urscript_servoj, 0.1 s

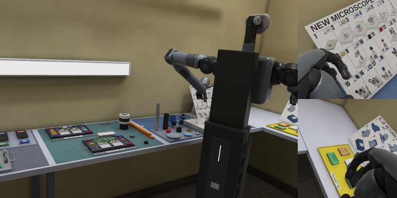R joints 22 32 -16 115 29 -87 21, 590 -205 253, 0 0 -100, 98 22 0, 16, tips 17 24 108, 26 69 109, 6 44 75, -13 40 67. L joints 10 98 -51 125 13 -53 137, 502 422 170, 30 -12 -94, -59 -80 -8, 16, tips 17 -24 108, 26 -69 109, 6 -44 75, -13 -40 66. Torso joints 701. Base. Camera -1402 -413 588, 79 58 -21, 60 -80 8
servoj([0.3815, 0.5666, -0.2779, 2.0150, 0.5051, -1.5160, 0.3743]) # right
rq_move(213) # right
set_thumb([0.017, 0.024, 0.108]) # right
set_index([0.026, 0.069, 0.109]) # right
set_middle([0.006, 0.044, 0.075]) # right
set_ring([-0.013, 0.040, 0.067]) # right
servoj([0.1677, 1.7172, -0.8834, 2.1749, 0.2273, -0.9168, 2.3842]) # left
rq_move(212) # left
set_thumb([0.017, -0.024, 0.108]) # left
set_index([0.026, -0.069, 0.109]) # left
set_middle([0.006, -0.044, 0.075]) # left
set_ring([-0.013, -0.040, 0.066]) # left
set_torso([0.701])
set_base([0.000, 0.000, 0.0000])

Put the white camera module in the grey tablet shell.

servoj([0.3814, 0.5666, -0.2780, 2.0138, 0.5055, -1.5156, 0.3739]) # right
servoj([0.1392, 1.6910, -0.8926, 2.2133, 0.3851, -1.1411, 2.3790]) # left
set_thumb([0.017, -0.023, 0.108]) # left
set_index([0.026, -0.069, 0.108]) # left
set_middle([0.006, -0.044, 0.074]) # left
set_base([0.000, 0.000, 0.0003])
